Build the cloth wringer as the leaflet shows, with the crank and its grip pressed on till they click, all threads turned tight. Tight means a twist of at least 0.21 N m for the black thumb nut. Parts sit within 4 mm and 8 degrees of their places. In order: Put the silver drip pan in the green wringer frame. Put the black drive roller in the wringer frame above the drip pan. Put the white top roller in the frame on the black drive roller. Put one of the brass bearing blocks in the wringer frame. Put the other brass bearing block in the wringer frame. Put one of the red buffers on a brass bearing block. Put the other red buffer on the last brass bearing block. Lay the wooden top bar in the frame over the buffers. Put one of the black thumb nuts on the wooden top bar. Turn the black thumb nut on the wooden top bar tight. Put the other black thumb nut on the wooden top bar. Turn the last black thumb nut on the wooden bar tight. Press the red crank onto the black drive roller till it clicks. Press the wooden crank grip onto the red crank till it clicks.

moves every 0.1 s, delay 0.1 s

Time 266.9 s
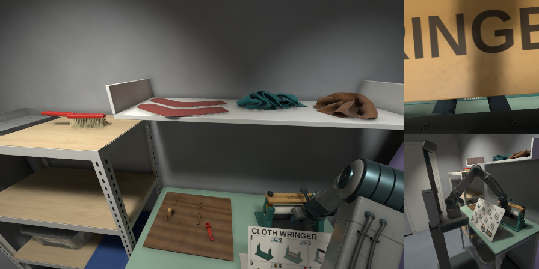C525 R619677372501594534600499499036e587556305

R499498503
hold
hold
hold
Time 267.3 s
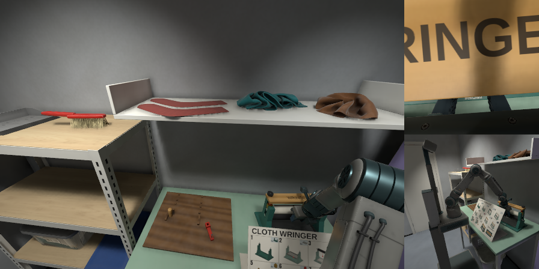C525 R619676372501594534600499499036e586556304

hold
hold
hold
hold
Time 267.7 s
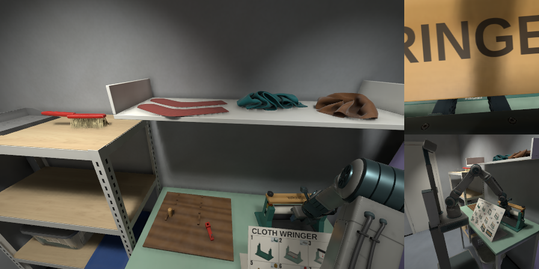C525 R619676372501594534600499500036e586556304

hold
hold
hold
hold
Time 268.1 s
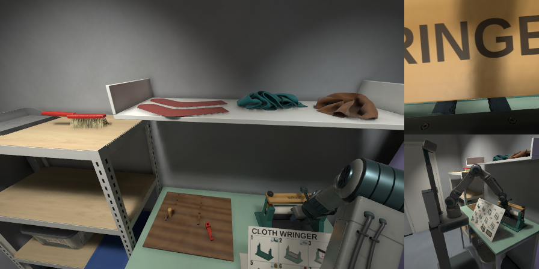C525 R619676372501594534600499500036e586556304

hold
hold
hold
hold
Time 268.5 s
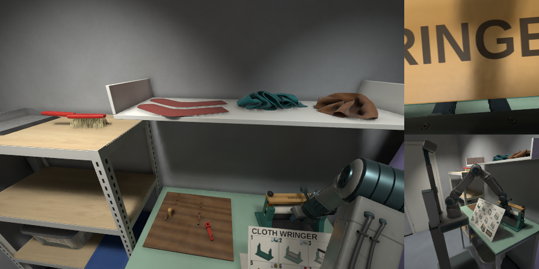C525 R619676372501594534600499500036e586556304

hold
hold
hold
hold
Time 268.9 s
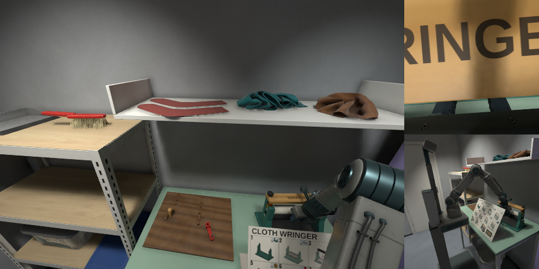C525 R619676373501594534600499500036e586556304

hold
hold
hold
hold
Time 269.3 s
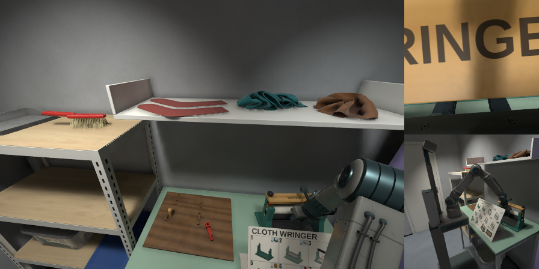C525 R619676373501594534600499500036e586556304

hold
hold
hold
hold
